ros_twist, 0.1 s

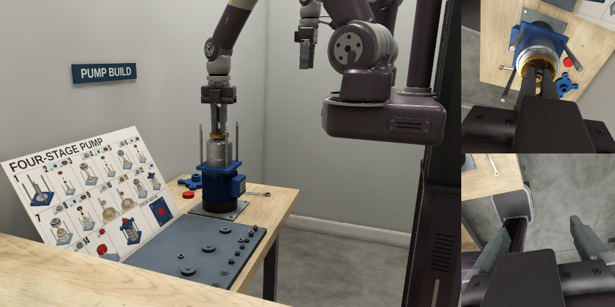R 287 -295 1155, 1 0 -100, 6 -100 0, 94. L 455 53 979, -1 0 -100, 98 18 -1, 12. Base. Camera -24 996 1180, 41 -88 -26, -91 -42 0

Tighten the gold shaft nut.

right_twist: {linear: {x: 0.000, y: 0.000, z: 0.000}, angular: {x: 0.00, y: 0.00, z: 0.00}}
right_gripper: {position: 0.094}
left_twist: {linear: {x: 0.000, y: 0.000, z: 0.000}, angular: {x: 0.00, y: 0.04, z: -1.87}}
left_gripper: {position: 0.000}
cmd_vel: {linear: {x: 0.000, y: 0.000}, angular: {z: 0.00}}
